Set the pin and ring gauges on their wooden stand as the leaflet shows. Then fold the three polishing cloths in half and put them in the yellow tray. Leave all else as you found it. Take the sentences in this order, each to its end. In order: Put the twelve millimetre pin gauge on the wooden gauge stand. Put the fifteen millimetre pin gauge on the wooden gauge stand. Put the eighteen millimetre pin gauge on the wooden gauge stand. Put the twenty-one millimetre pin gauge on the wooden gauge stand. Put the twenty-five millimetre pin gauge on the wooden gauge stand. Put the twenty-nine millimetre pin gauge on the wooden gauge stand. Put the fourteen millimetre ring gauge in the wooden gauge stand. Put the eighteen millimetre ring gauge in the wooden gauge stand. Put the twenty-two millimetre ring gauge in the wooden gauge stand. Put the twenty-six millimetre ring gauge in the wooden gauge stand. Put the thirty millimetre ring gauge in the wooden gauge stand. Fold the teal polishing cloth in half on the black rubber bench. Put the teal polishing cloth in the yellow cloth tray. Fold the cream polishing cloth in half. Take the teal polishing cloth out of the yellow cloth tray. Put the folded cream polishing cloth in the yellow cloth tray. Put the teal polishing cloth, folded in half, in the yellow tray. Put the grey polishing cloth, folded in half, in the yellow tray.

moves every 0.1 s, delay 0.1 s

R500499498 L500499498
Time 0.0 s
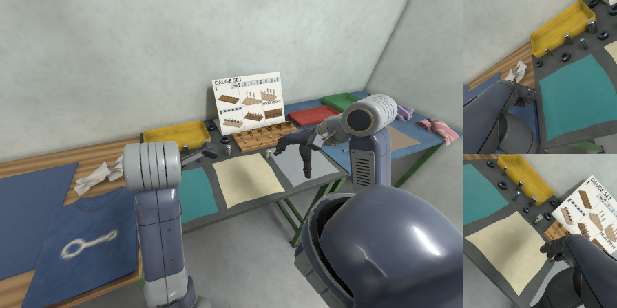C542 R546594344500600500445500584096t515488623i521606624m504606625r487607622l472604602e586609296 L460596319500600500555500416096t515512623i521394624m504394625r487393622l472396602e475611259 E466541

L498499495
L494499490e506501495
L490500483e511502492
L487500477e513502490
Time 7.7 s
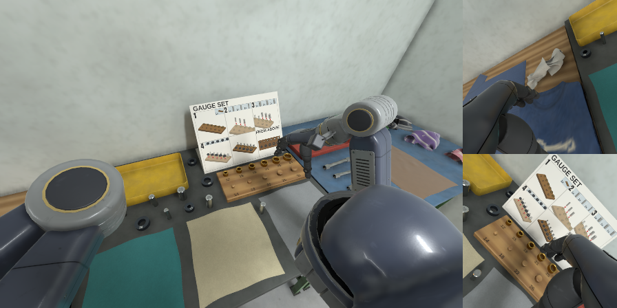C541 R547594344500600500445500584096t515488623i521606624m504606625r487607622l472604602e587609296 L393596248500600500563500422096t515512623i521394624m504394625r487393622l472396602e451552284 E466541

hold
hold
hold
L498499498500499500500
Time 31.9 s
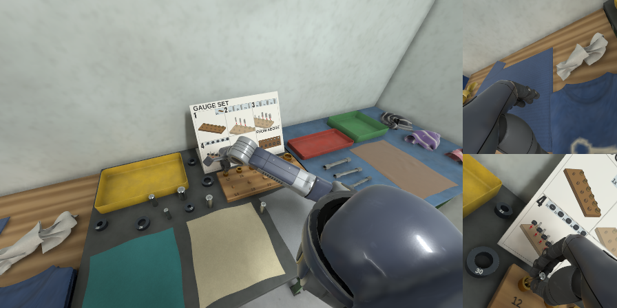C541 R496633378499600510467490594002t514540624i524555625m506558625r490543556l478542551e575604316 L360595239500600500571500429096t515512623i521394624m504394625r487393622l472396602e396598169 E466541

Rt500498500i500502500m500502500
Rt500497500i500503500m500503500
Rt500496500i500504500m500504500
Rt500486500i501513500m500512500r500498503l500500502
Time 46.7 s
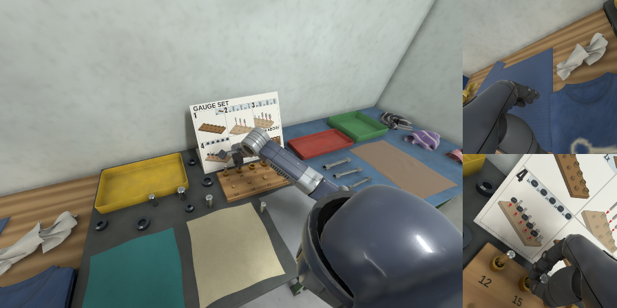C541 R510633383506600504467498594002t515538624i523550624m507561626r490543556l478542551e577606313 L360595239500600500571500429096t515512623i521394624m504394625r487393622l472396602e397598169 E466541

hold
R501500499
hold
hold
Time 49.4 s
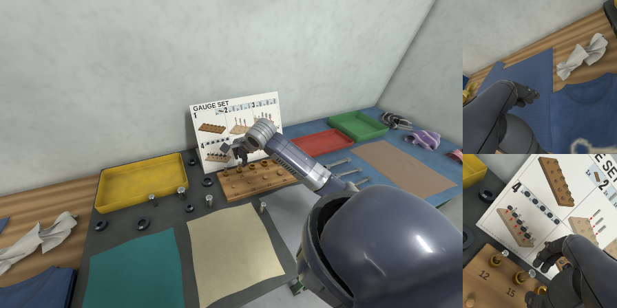C542 R512623377506600504464498593036t515521624i524572625m506572625r490540566l478539560e580603312 L360595239500600500571500429096t515512623i521394624m504394625r487393622l472396602e397598168 E466541

R515500467499495501500
R515499467498495501500
R515499467498495502500e514507471
R516500467499495502500e513505468
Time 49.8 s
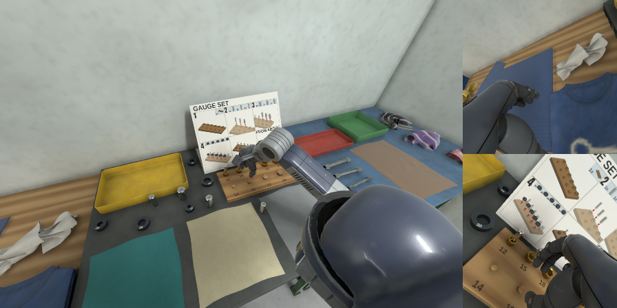C541 R518623363504600503457499590036t515521624i524572625m506572625r490540566l478539560e586607300 L360595239500600500571500429096t515512623i521394624m504394625r487393622l472396602e396598169 E466541

R516500466499495501500
R515499466498495501500
R514500468498495501500e502511466
R513501474499495501500e478530468
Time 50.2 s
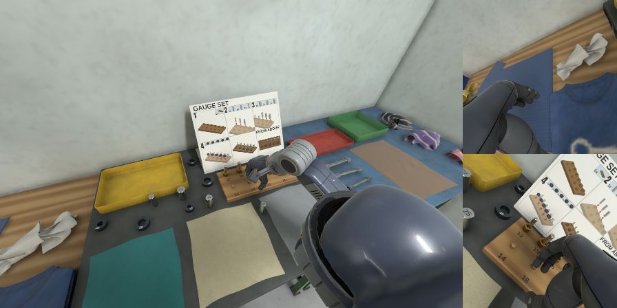C541 R524623349501600502451499587036t515521624i524572625m506572625r490540566l478539560e591611285 L360595239500600500571500429096t515512623i521394624m504394625r487393622l472396602e396598169 E466541

R510502480499496500500e447549475
R508503482499497500500e436547481
R507511486499498500500e432538481
R506519491e428530480
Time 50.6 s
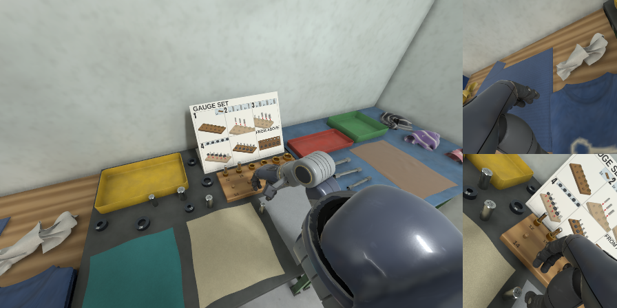C541 R528624339500600502445499584036t515521624i524572625m506572625r490540566l478539560e572628272 L360595239500600500571500429096t515512623i521394624m504394625r487393622l472396602e396598169 E466541

R503521494e436518482
R501519497e452508486
R501512499499500500500e473503493
Re491500499
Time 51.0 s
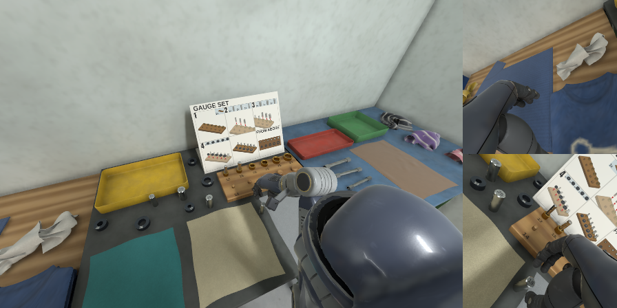C541 R529632336500600501445499583036t515521624i524572625m506572625r490540566l478539560e545637265 L360595239500600500571500429096t515512623i521394624m504394625r487393622l472396602e396598169 E466541

hold
hold
R502503500
R502506500
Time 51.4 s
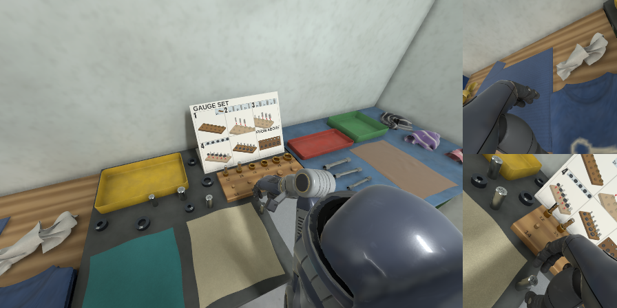C541 R529633336500600500445500583036t515521624i524572625m506572625r490540566l478539560e543637264 L360595239500600500571500429096t515512623i521394624m504394625r487393622l472396602e396598169 E466541

R501509500
R502510499
R502509499500500499500
R501507499
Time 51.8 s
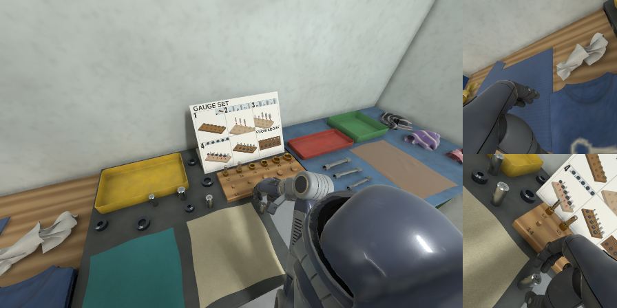C541 R530636336500600500445500583036t515521624i524572625m506572625r490540566l478539560e535637262 L360595239500600500571500429096t515512623i521394624m504394625r487393622l472396602e396598169 E466541

R501504499
hold
hold
Rt500503500i500495500m500496500
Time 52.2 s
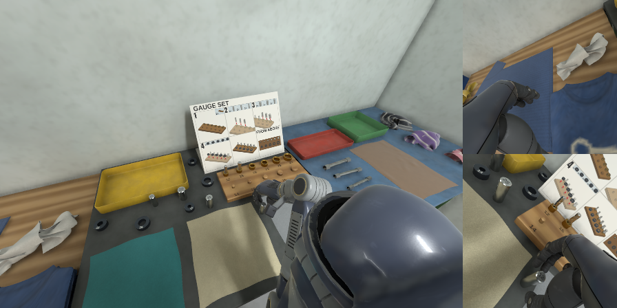C541 R530639336501600500445500583036t515521624i524572625m506572625r490540566l478539560e531637261 L360595239500600500571500429096t515512623i521394624m504394625r487393622l472396602e397598169 E466541

Rt500504500
Rt500504500i500495500m500496500
Rt500503500i500494500m500496500
Rt500503500i500495500m500496500
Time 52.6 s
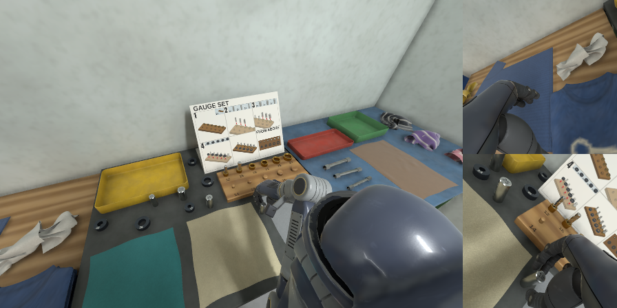C541 R530638336501600500445500583027t515525624i524567626m506568625r490540566l478539560e531637261 L360595239500600500571500429096t515512623i521394624m504394625r487393622l472396602e397598169 E466541

Rt500503500i500494500m500496500
Rt500504500i500494500m500496500
Ri500494499m500496500
Rt500504500i500494499m500496500
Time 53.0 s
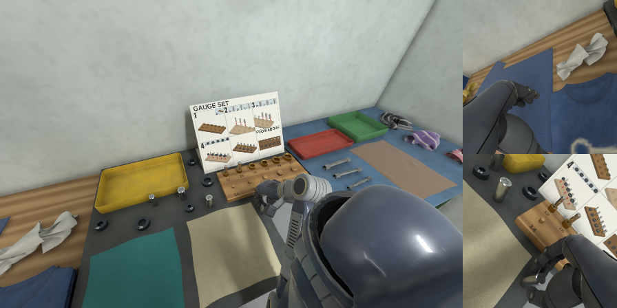C541 R530638336501600500445500583017t516529624i524560626m506563625r490540566l478539560e531637261 L360595239500600500571500429096t515512623i521394624m504394625r487393622l472396602e397598169 E466541

Rt499504500i500494500m500495500
Rt500501500i500501500m500495500
Ri499499500m500499500
Rt501510497i499496498m500497498r500500499l501500499
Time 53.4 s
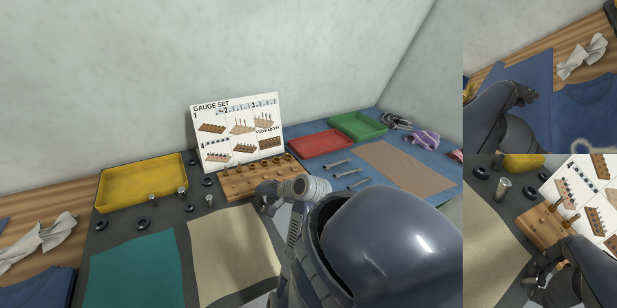C541 R530638336501600500445500583013t515530625i524556626m506558626r490540566l478539560e531637261 L360595239500600500571500429096t515512623i521394624m504394625r487393622l472396602e397598169 E466541

Rt501517495i498492497m500495497r500500497l501500497
Rt501517495m500494497
Ri498492497m499493496r500500497l501500497
Rm499492496r500500497l501500497
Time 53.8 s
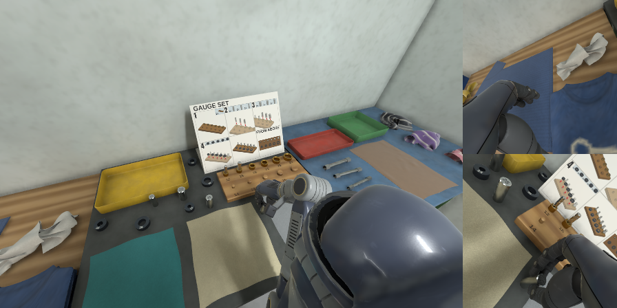C541 R530639336501600500445500583010t515533624i524556625m507559625r490540563l479539557e531637261 L360595239500600500571500429096t515512623i521394624m504394625r487393622l472396602e397598169 E466541

Ri498491497
Rt502516495m500492497r500500497l500500498
Rr500501497l500500498
Rt502517494l500500498
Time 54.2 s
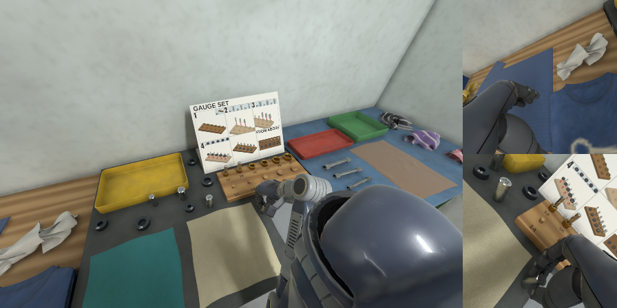C541 R530639336501600500445500583010t515533624i523555625m506559625r490540560l479539554e531637261 L360595239500600500571500429096t515512623i521394624m504394625r487393622l472396602e397598169 E466541

R501499500t502518494i498491496r500501498l500501498
R501493500i498490496m499491496r500501498
R501485500e527501510
R502478501t502519493r500501499l500501499e536500519
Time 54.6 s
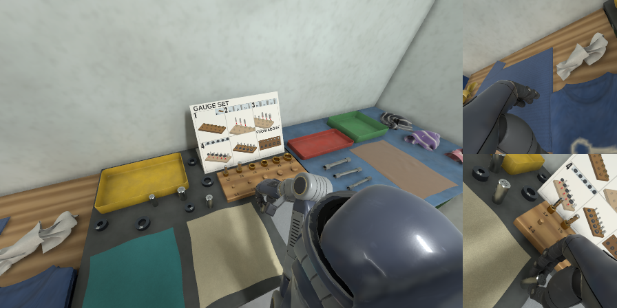C541 R530636336501600500445500583009t515533624i523555625m506558625r490541557l479540552e534637262 L360595239500600500571500429096t515512623i521394624m504394625r487393622l472396602e397598169 E466541

R500472504t502520493i498490496m500490495r499501499e543497528
R500470510i498489496m500489495l500501499
R499471515r499501499
R499473518e543480542
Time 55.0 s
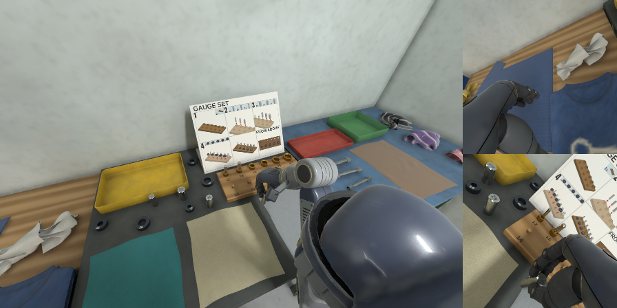C541 R529624339501600500445500583008t515534624i524554625m505559625r490542556l478541551e552636273 L360595239500600500571500429096t515512623i521394624m504394625r487393622l472396602e396598169 E466541

R499475517e533479538
R499479513e521482529
R499485510e516485520
R500492505e510491510
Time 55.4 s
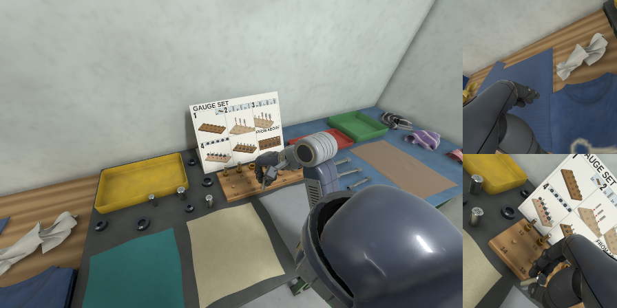C541 R528615346501600500445500583008t515534624i524554625m505559625r489543556l478542551e567627289 L360595239500600500571500429096t515512623i521394624m504394625r487393622l472396602e396598168 E466541

hold
hold
hold
hold
R500500507500501500500
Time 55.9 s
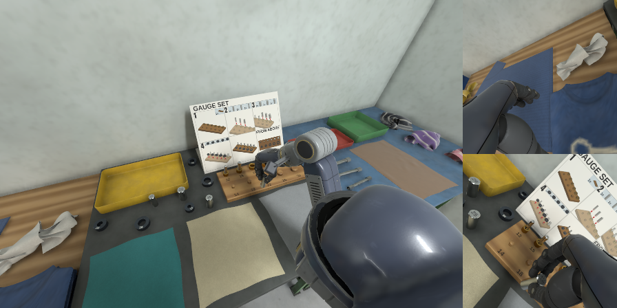C541 R528613347501600500445500583008t515534624i524554625m505559625r489543556l478542551e570625292 L360595239500600500571500429096t515512623i521394624m504394625r487393622l472396602e396598169 E466541

R499500515500503500500
R499499523500504500500
R499499529500505501500
R498500533500506501500
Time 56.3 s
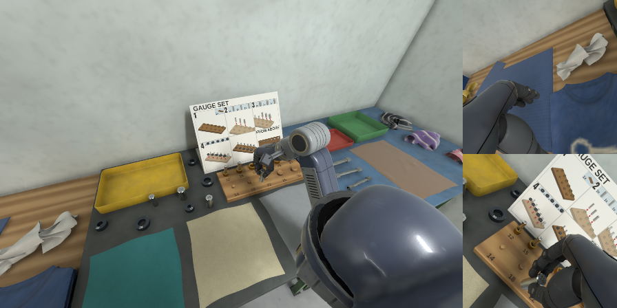C541 R528613355501600500448500586008t515534624i524554625m505559625r489543556l478542551e570623295 L360595239500600500571500429096t515512623i521394624m504394625r487393622l472396602e396598169 E466541

R498500536500507500500t501520493i497491496m500489494
R498499537501507500500
R497499537501507500500e500487519
R498499537501506500500e500486519
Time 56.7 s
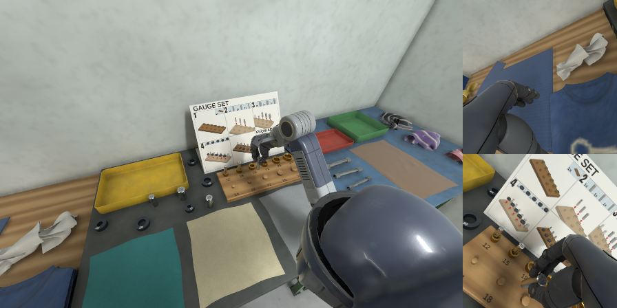C542 R527614371500600499457501590008t515534624i524554625m505559625r489543556l478542551e570618304 L360595239500600500571500429096t515512623i521394624m504394625r487393622l472396602e396598168 E466541

R498500535501506500500e497488518
R498506530501506500500e495493513
R499512523501505501500
R500520513
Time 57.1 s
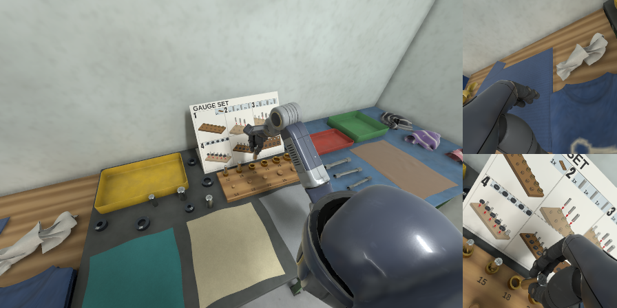C542 R526616386500600499465501594008t515534624i524554625m505559625r489543556l478542551e569613311 L360595239500600500571500429096t515512623i521394624m504394625r487393622l472396602e397598168 E466541

R500525505
R501523501
R501518499
R501509499
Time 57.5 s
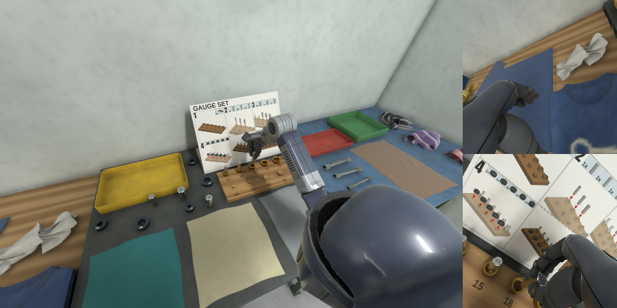C542 R526626388499600500467500594008t515534624i524554625m505559625r489543556l478542551e567617308 L360595239500600500571500429096t515512623i521394624m504394625r487393622l472396602e396598168 E466541

R500502499
hold
hold
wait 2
R500500499500500499500
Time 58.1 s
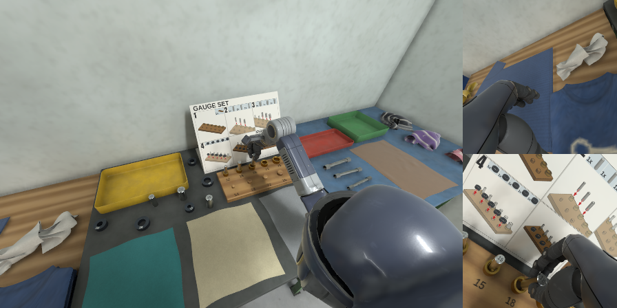C542 R526627388499600500467500594008t515534624i524554625m505559625r489543556l478542551e566618307 L360595239500600500571500429096t515512623i521394624m504394625r487393622l472396602e396598168 E466541

R500501500499500498500
R499502500499500498500
R498502500499500498500
R498502499499500498500
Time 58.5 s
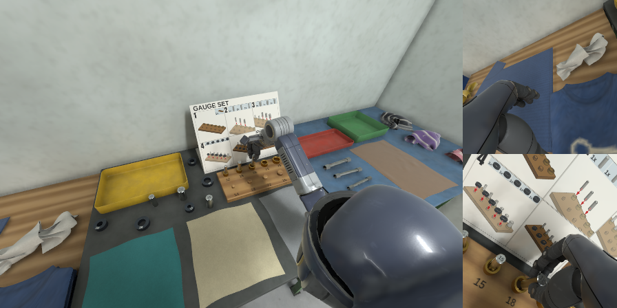C542 R525628389502600499467502594008t515534624i524554625m505559625r489543556l478542551e566618308 L360595239500600500571500429096t515512623i521394624m504394625r487393622l472396602e396598168 E466541

R499501499
R500501500
R500500500t500519493m500488494
hold
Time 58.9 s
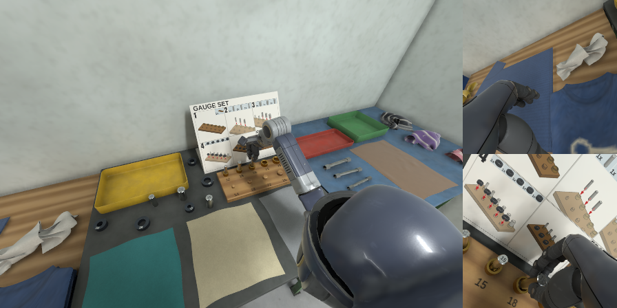C542 R525629389504600498467503594008t515534624i524554625m505559625r489543556l478542551e566618308 L360595239500600500571500429096t515512623i521394624m504394625r487393622l472396602e396598168 E466541

hold
hold
R501500499
R501501499
R500502499
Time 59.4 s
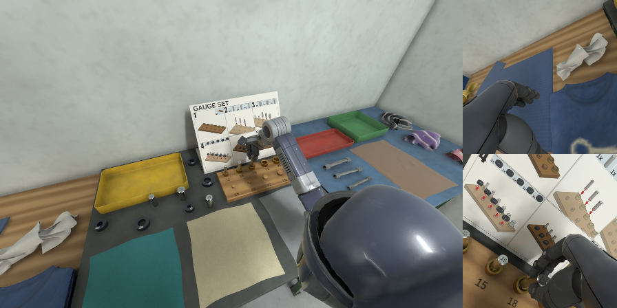C542 R525629389503600498467503594008t514534624i524554625m505559625r489543556l478542551e566618308 L360595239500600500571500429096t515512623i521394624m504394625r487393622l472396602e396598168 E466541

R500504499
R501505499
R501504500
R501504500
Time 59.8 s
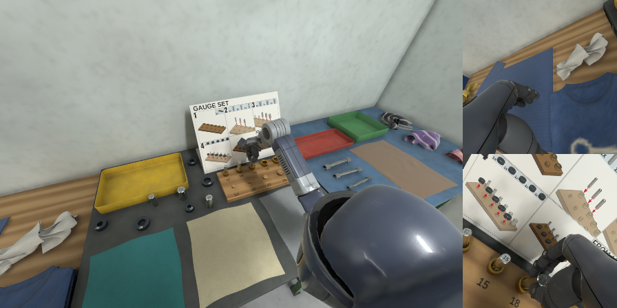C542 R524631389503600498467503594008t514534624i524554625m505559625r489543556l478542551e565619307 L360595239500600500571500429096t515512623i521394624m504394625r487393622l472396602e396598168 E466541

R501503499
R501502499
R501501500
R501501500
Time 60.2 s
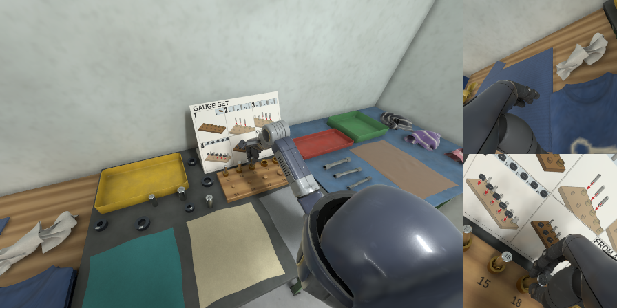C541 R525633389503600498467503594008t514534624i524554625m505559625r489543556l478542551e565619307 L360595239500600500571500429096t515512623i521394624m504394625r487393622l472396602e397598168 E466541

R500501499
R501502499
R501502500
R501503500
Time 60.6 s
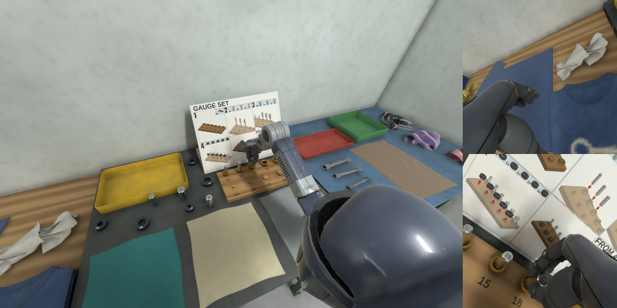C541 R525633389503600498467503594008t514534624i523554625m505559625r489543556l478542551e565620306 L360595239500600500571500429096t515512623i521394624m504394625r487393622l472396602e397598169 E466541

hold
hold
R501500500
hold
hold
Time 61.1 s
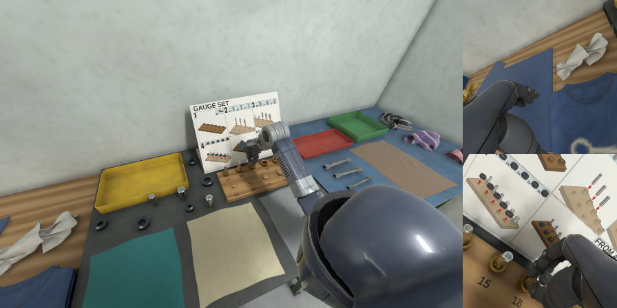C541 R524633389504600498467503594008t514533624i523554625m505559625r489543556l478542551e565620307 L360595239500600500571500429096t515512623i521394624m504394625r487393622l472396602e396598169 E466541

hold
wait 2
Rt501510497i499495498m500494497
Rt500501500i500499500m500499500
Rt500499500i500502500m500502500
